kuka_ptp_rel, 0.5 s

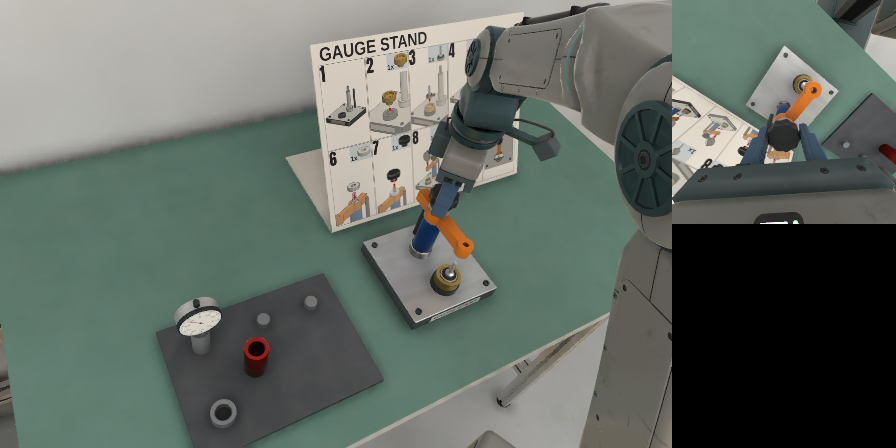R joints 13 20 -38 108 15 57 107, 385 -318 1016, 0 0 -100, -26 96 0, 43. Torso joints 501. Base. Camera 280 222 1537, 28 -58 -77, -80 -58 15

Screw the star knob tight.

PTP_REL {A1 -4.69, A2 1.53, A3 -5.95, A4 0.17, A5 2.72, A6 0.18, A7 36.17}
GRIP(57.8)
SET_torso({t1 0.9})
